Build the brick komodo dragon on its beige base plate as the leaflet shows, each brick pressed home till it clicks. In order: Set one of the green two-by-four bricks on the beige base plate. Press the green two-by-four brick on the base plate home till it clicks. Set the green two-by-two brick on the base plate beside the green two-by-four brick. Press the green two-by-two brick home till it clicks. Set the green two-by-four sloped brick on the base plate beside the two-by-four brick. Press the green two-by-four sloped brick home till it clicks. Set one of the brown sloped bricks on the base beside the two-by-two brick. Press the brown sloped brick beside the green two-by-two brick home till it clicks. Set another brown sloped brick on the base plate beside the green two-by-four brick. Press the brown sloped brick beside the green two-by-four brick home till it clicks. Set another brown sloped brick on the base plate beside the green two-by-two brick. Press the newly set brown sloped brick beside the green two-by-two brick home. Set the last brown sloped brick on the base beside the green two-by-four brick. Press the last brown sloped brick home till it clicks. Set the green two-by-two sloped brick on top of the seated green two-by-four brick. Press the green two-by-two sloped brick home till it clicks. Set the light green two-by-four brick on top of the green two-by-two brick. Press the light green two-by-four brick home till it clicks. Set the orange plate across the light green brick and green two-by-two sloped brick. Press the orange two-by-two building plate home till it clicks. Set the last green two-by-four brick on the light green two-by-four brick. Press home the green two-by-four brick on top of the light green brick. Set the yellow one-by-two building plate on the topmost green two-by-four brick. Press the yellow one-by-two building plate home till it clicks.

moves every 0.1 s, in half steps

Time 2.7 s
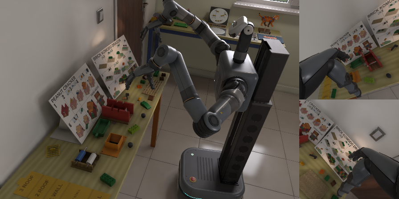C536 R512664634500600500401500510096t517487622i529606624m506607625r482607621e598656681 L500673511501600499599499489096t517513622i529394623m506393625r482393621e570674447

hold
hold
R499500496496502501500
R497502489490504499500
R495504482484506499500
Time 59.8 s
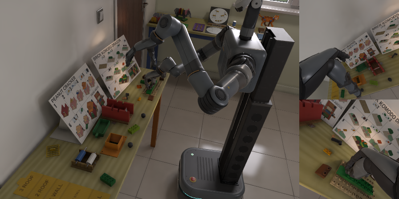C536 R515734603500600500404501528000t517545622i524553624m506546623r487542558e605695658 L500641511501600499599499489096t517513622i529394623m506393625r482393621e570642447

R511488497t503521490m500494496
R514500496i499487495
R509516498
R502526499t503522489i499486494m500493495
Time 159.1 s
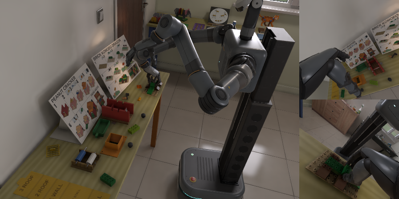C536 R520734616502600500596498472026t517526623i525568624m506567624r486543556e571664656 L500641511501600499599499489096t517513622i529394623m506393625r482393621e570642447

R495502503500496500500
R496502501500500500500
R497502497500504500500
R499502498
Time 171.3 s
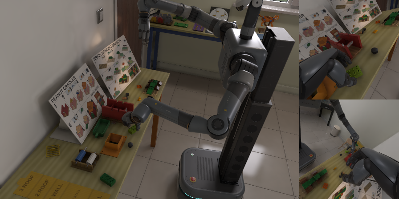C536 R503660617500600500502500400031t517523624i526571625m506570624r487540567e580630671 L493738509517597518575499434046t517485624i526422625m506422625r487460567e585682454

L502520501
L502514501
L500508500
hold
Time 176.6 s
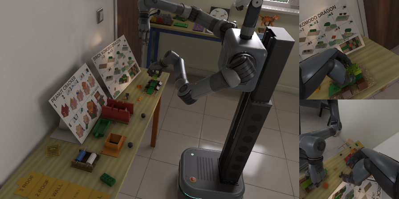C536 R503660618500600500502500400031t517523624i526571625m506570624r487540567e580630671 L523726627508597521596498470026t517475623i525432625m506433624r486457556e562687521

L502522501
hold
L499500498
hold
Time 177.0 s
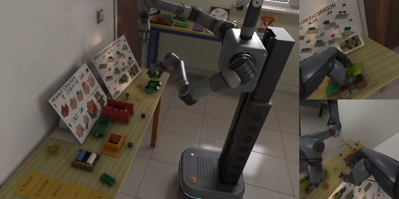C536 R503660617500600500502500400031t517523624i526571625m506570624r487540567e580630671 L523728627508597522596499471025t516474623i525433625m506432624r486457556e563688521

hold
L499504498
L497508495502498501500
L497512495
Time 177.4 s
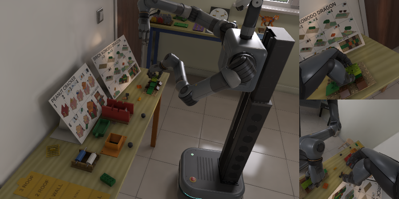C536 R503660617500600500502500400031t517523624i526571625m506570624r487540567e580630671 L523729627507597523596499471025t516474623i525433625m506432624r486457556e563688520

L499514498
L501518498
L500520500t504472491
L500518500
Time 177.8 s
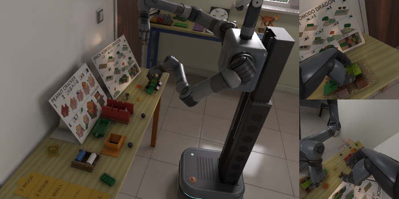C536 R503660617500600500502500400031t517523624i526571625m506570624r487540567e580630671 L523733626507597523596499472026t516475623i525433625m506432624r486457556e564689520

L500514500
L500508500
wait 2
L500502500
L500500500
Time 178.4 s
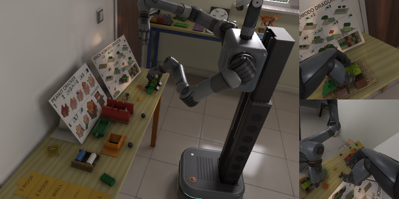C536 R503660617500600500502500400031t517523624i526571625m506570624r487540567e580630671 L523734626507597523596499472026t517475623i525433625m506432624r486457556e565690520

L501500498
L501500496500502500500
L499502496
hold
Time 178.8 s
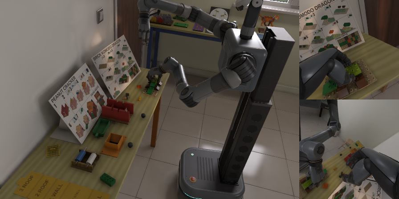C536 R503660617500600500502500400031t517523624i526571625m506570624r487540567e580630671 L523734626508597523596499471026t517475623i525433625m506432624r486457556e565690520

L499502502500498500500
hold
L498502499500500500500
L499502498500504500500
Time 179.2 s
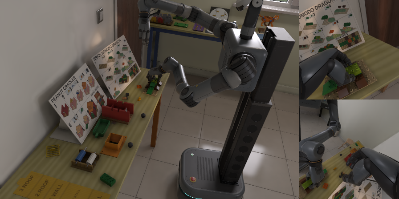C536 R503660617500600500502500400031t517523624i526571625m506570624r487540567e580630671 L523734626508597523596499471026t517475623i525433625m506433624r486457556e565690520

L501502496500502500500
L503502497500496500500
L504502501500498500500
L503502503500504500500
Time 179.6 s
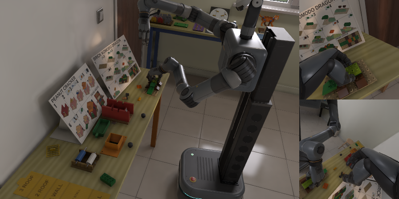C536 R503660617500600500502500400031t517523624i526571625m506570624r487540567e580630671 L523734626507597523596500471026t517475623i525433625m506432624r486457556e565690519

L501502504
L497502503500500500500
L498502501500498500500
L501504498
L501506498
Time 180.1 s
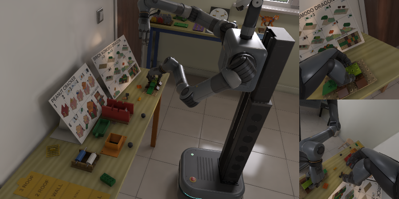C536 R503660617500600500502500400031t517523624i526571625m506570624r487540567e580630671 L523734626507597523596500471026t517475623i525433625m506432624r486457556e565690520

L501510498
L501516498
L500520500
L501522498e499500502
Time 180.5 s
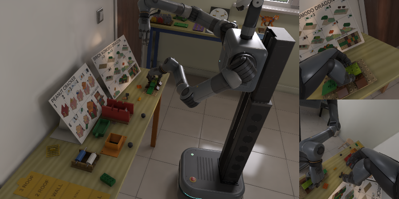C536 R503660617500600500502500400031t517523624i526571625m506570624r487540567e580630671 L523735626507597524596500470025t517475623i525433625m506433624r486457556e565690520

L499524498e498500499
L499524498
hold
L500518500
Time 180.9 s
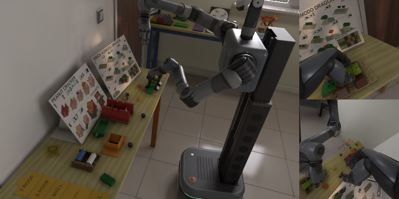C536 R503660617499600500502500400031t517523624i526571625m506570624r487540567e580630671 L523735626507597524595500470025t517474623i525432625m506433624r486457556e564690519

L501512498
L501508498
L501504498
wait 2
L500502500
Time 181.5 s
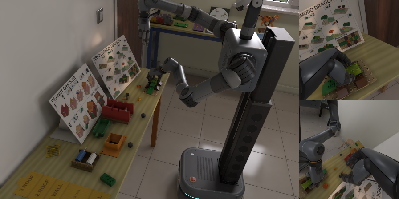C536 R503660617500600500502500400031t517523624i526571625m506570624r487540567e580630671 L523735626507597523596500470025t517475623i525433625m506433624r486457556e564690519

Lt502479494i499511497m500510497
L500500500t501493498i500504499m500503499
Lt500501500i500499500m500499500
Lt500501500i500499500m500499500
Lt500501500i500498500m500498500
Lt500501500i500498500m500498500
Lt500504500i500495500m500495500r500501502
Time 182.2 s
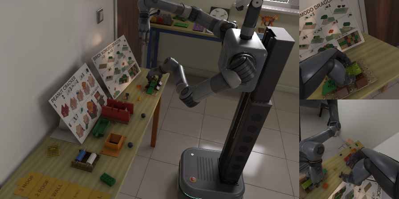C536 R503660617500600500502500400031t517523624i526571625m506570624r487540567e580630671 L523735626508597523596500471032t517478623i526429625m506429624r486457556e564690520

Lt500504500m500496500r500501505
L500500500m500498500r500501505
Lt500501500r500501505
L501498498r500501505
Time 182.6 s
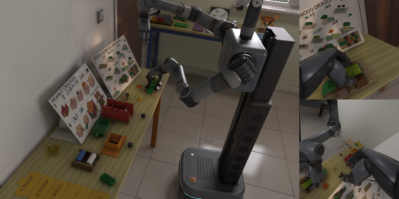C536 R503660617500600500502500400031t517523624i526571625m506570624r487540567e580630671 L523735626508597523596500471039t517481623i526426625m506426624r487459563e564690520

L500484500t500499500r500501504
L502470501498500499500t500497500i500504500m500502500r500501503
L504468501493500502500t500491500i499509500m500508500
L506472502491500503500t500494500i499506500m500506500
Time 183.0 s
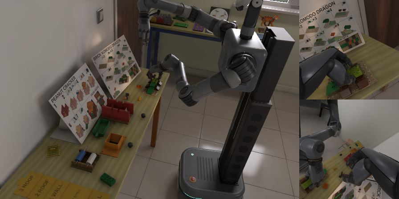C536 R503660617500600500502500400031t517523624i526571625m506570624r487540567e580630671 L523729626507598520596500471028t517476623i525432625m506431624r487460566e563689520

L505482504488500505500t500493499i500504499m500503499r500500499
L503490503486500504500t500499500i500503500m500501500r500500501
L500496500491500503500t500497500i500505500m500504500r500500501
L500498500
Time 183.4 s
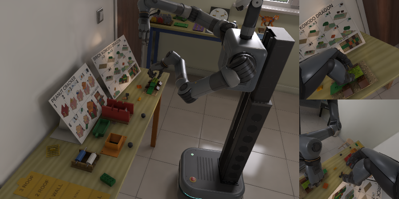C536 R503660618500600500502500400031t517523624i526571625m506570624r487540567e580630671 L524728626504599513596500471020t517472623i525436625m506435624r487460567e562686524

Lt500497500m500504500
Lt500497500i500503500m500501500r500500499
Lt501490497i499506498m500504498r500500497
Lt500497500i500505500m500504500r500500499
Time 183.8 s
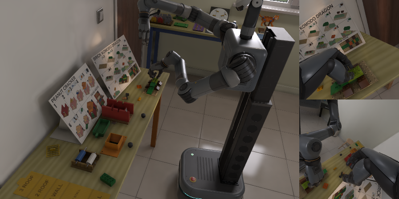C536 R503660617500600500502500400031t517523624i526571625m506570624r487540567e580630671 L524727626504599513596500471008t517465622i525442624m506439623r487460565e562686524

Lt500499501i500504500m500503501r500500501
Lt499501502i500503501m500502502
Lt500498500i500505500m500504500
Lt500495500i500505500m500505500
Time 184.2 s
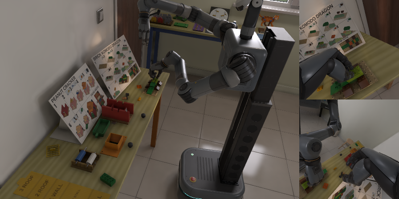C536 R503660617500600500502500400031t517523624i526571625m506570624r487540567e580630671 L524727626504599513596500470004t517465623i524446625m506443625r487460567e562686524

Lt500495500m500506500
L500502500t500496500m500505500
L500508500t500495500
L500516500t501491497i500505498m500504498r500500499
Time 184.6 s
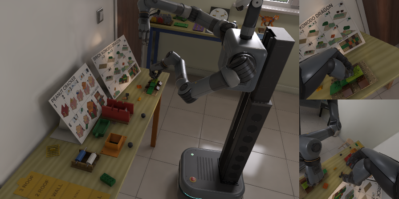C536 R503660617500600500502500400031t517523624i526571625m506570624r487540567e580630671 L524729626504599513596500470000t517460624i524448625m506449625r487460567e563686524

L500524500t502482493i499510496m500508496r500500497
L500530500t501489496i499506498m500505498e502502501
L501532498t502491497r500500497
L499538498t503483493i499510496m500507496r500500497
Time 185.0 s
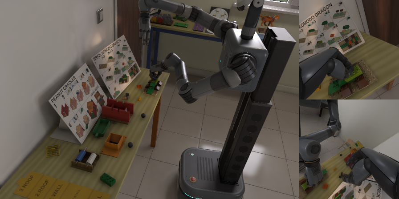C536 R503660617499600500502500400031t517523624i526571625m506570624r487540567e580630671 L524730627503599514595502470000t516457623i524448625m506450624r487460563e563686524

L498540499494500498500t504477490i499514494m500511494r500500497
L498540499488498498500r500500497
L499540502476498503500i499516494m500510494r500500497e495480532
L499542504467498507500e486462546
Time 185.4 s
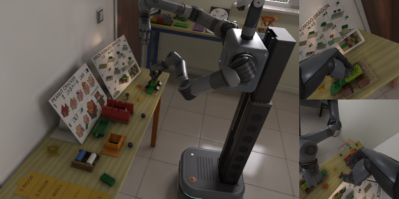C536 R504660617499600500502500400031t517523624i526571625m506570624r487540567e580630671 L524730627499600504595502470000t516456622i524449625m506451624r487460559e562684527

L498542501465498506500t503485493i499511495m500507496r500499498e490460549
L496542499469498505500t503490497i500506497m500504498e495468544
L495542496480498503500t503486495i499508496m500506497r500498500e501484525
L494538492t505478490i499512494m500510494r500499500e502498507
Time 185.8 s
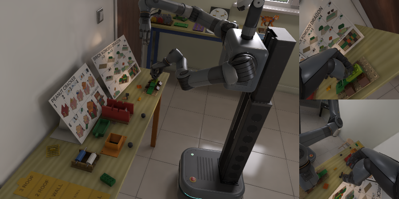C536 R504660617499600500502500400031t517523624i526571625m506570624r487540567e580630671 L525730628495599488595502470000t515455622i524449625m506450624r487458558e559675536

L492524491e494492498
L492508493r500499499e485480495
L492496493501500498500t504479490e480480490
L493484494505500497500t504480490e482482484
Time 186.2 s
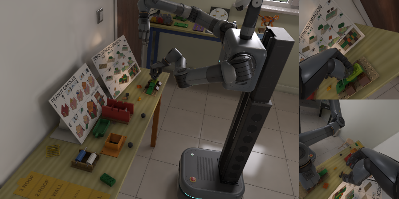C536 R502661618500600500502500400031t517523624i526571625m506570624r487540567e580631671 L524730627496599488596500470000t516455622i524448625m506450624r486457557e557672535

L499468496512500495500t503489495i500505497m500503497r500501502e483488478
L504464495514500496500t501508500i501492500m500489501r500501505
L503478497509500497500t501519502i501487501m500482501r500503507
Lt500521502i501485500m500485501r500502507
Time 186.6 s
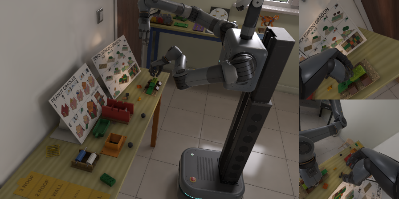C536 R503660617500600500502500400031t517523624i526571625m506570624r487540567e580630671 L524724626499600495596500470012t517467623i525438625m506437624r487460563e554671531

L498500501i501489500m500489500
Lt500506500m500495500
hold
hold
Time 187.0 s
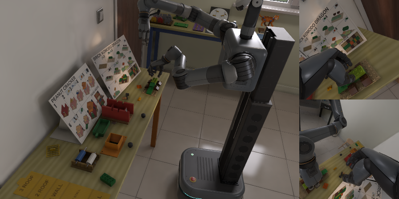C536 R503660617500600500502500400031t517523624i526571625m506570624r487540567e580630671 L524724627499600495596499471029t517476623i526430625m506430624r487460566e554671530

Rt500499500i500502501m500499499
Rt499490501i501512502m500488492
Rt500477501i502521502m500479476
Rt500470499i503528499m500477460
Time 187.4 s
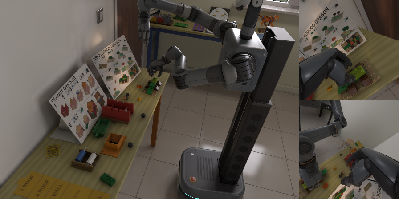C536 R503660617500600500502500400046t517507625i527588627m506551606r487540567e580630671 L524724627499600495596499470029t517476623i526430625m506430624r487460566e554671531

Rt501477498i502521497m500488463
Rt500485497i501512497
Rm500500492
Rt500497499m500500497
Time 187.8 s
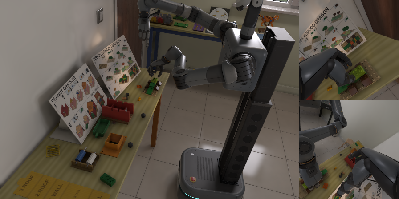C536 R503660617500600500502500400070t517488622i529605624m506544576r487540567e580630671 L524724627499600495596499470029t517476623i526430625m506430624r487460566e554671531

hold
L500488500
L501472498
L504452478500506500500
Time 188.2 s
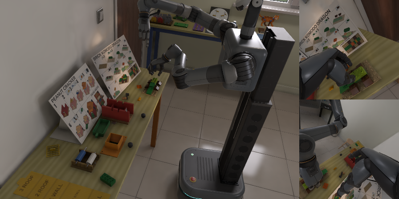C536 R503660618500600500502500400071t517487622i529605624m506544575r487540567e580630671 L524720626499600495595499470029t517476623i526430625m506430624r487460566e553670530

Rt500501500i500499500 L509438450500514500500
R494518500t500506501i499494501 L510442426502518499500e471488410
R484542499499500502500t500511502i499489501 L512456410502518499500
R476568503498500506500t500514500i499486498 L509468400501520498500
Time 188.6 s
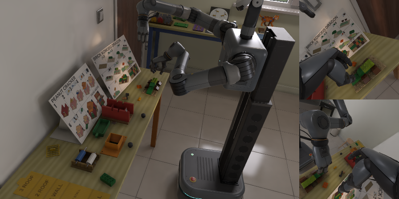C536 R500666618499600499502499400058t517496623i528595625m506544575r487540567e579632671 L526708610498600498591501458029t517476623i526430625m506430624r487460566e548668513

R475588507499500510500t500514494i499488494 L503476399499520498500
R481600507499498510500t500512489i499488488 L491476403499520498500
R488604505499498510500t500512486i499488487e505538504 L477474403501520498500e510474390
R491604502499498510500t500507495i500497499e509534505 L458474410501520498500
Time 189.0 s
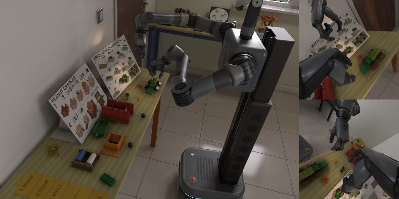C536 R496688619491600498503498400031t517513611i527578612m506544575r487540567e579641671 L522703589498600498583500444029t517476623i526430625m506430624r487460566e549665488

R496604501499498510500t500499499i500501499 L443474418501518498500
R498606499497498510500t500502497i500498497 L429476429501518498500
R501604502497498510500t501504499i500495498m500500499r500500499 L420478439501518498500
R503604503499500510500t500499499i500501499 L419492444501518498500
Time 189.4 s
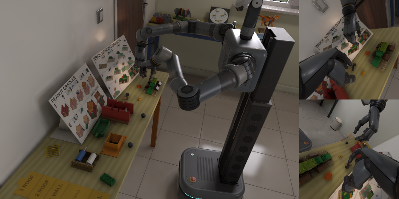C536 R496711619485599496505497400028t518516610i527576612m506544574r487540566e581650671 L507698574499600499574500433029t517476623i526430625m506430624r487460566e552658473

R502602501499500510500t500500499i500501499m500499500r500500501e506542493 L425508450500518500500
R502600501497498510500t500504499i500496498m500500499r500500499e505538491 L446522463500514500500
R502594499498498508500t500501498i500499498m500500501r500500501 L473528479500508500500
R502574501500500506500t500502499i500498499m500500499r500500499 L492522493500504500500
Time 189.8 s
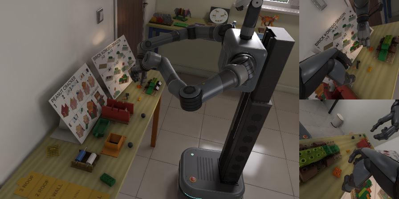C536 R496732619479598495506496400026t517517609i527575609m506544574r487540567e582659669 L497703567500600499568499427029t517476623i526430625m506430624r487460566e554656469

R502548501501500504500t500499499i500501500m500500501r500500501
R502524501 L502502501
R502506501499500502500i500501500
hold
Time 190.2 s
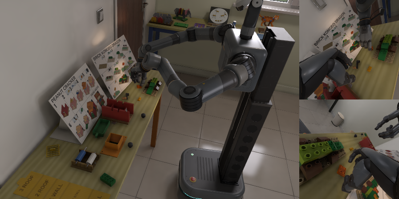C536 R496737619477597495506496400027t517516608i527576609m506544575r487540567e583663668 L497703567500600499568500426029t517476623i526430625m506430624r487460566e554657469

hold
R496508499
R495520496500498500500
R497528497
